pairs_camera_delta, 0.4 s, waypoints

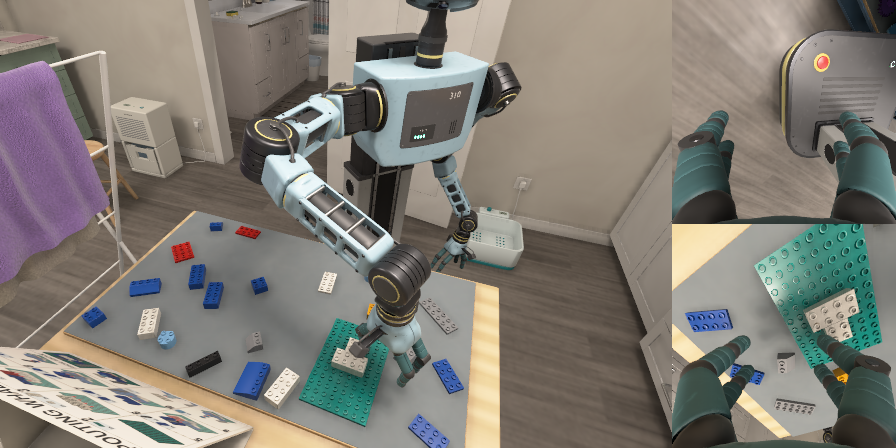R 97 238 653, 4 76 65, -66 -47 58, 69, tips 18 -43 131, 19 42 131, -19 43 131, -19 -42 131. L 447 168 1460, -18 81 55, -88 11 -46, 112, tips 19 66 131, 19 -66 131, -19 -66 131, -19 66 131. Base. Camera 1499, 3 -78 -62

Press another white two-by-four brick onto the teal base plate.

R: position x=-109 y=+5 z=-23 rotation rx=+0.9 ry=+42.7 rz=+27.9 grip=+1 thumb thumb_x=+0 thumb_y=+0 thumb_z=+0 index index_x=+0 index_y=+0 index_z=+0 middle middle_x=+0 middle_y=+0 middle_z=+0 ring ring_x=+0 ring_y=+0 ring_z=+0 | L: position x=+0 y=+0 z=+0 index index_x=+0 index_y=+0 index_z=+0 middle middle_x=+0 middle_y=+0 middle_z=+0 ring ring_x=+0 ring_y=+0 ring_z=+0 | base forward=+0 left=+0 turn_left=+0.0
